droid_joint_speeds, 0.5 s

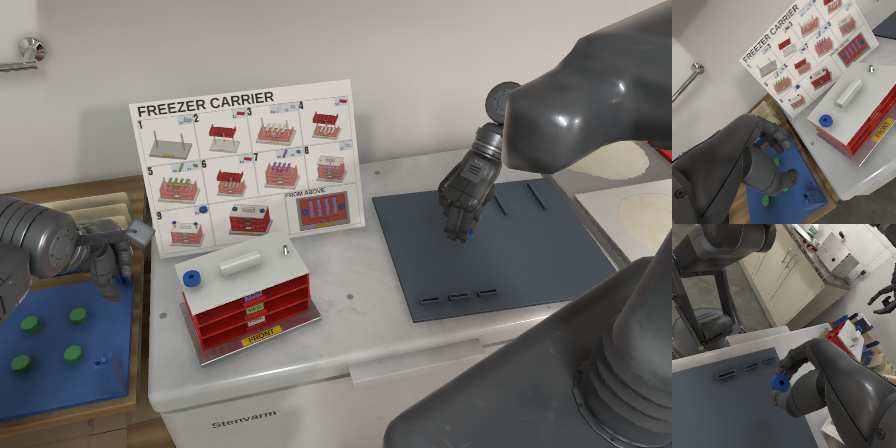R joints 92 66 -104 92 128 -74 -90, 394 -310 126, 0 0 -100, -27 96 0, 20, tips 16 29 125, 24 63 126, 6 64 125, -11 42 56, -22 42 51. L joints 107 58 -108 102 85 -49 22, 522 242 214, 0 0 -100, -90 44 0, 30, tips 15 -25 125, 23 -69 126, 6 -69 126, -10 -40 66, -22 -39 60. Torso joints 357. Base. Camera -43 246 782, 61 -39 -69, -54 -84 0

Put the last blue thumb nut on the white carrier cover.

[0.01, -0.55, 0.14, -0.16, -0.01, 0.10, 0.39, 0.95, 0.000, 0.000, 0.000, 0.000, 0.000, 0.000, 0.000, 0.000, 0.000, 0.000, 0.000, 0.000, 0.000, 0.000, 0.000, 0.00, -0.29, -0.01, 0.11, -0.55, -0.36, 1.23, 0.67, 0.000, 0.002, 0.000, 0.000, -0.002, 0.000, 0.000, 0.000, 0.000, 0.000, 0.000, 0.000, 0.000, 0.000, 0.000, -0.001, 0.000, 0.000, 0.000]
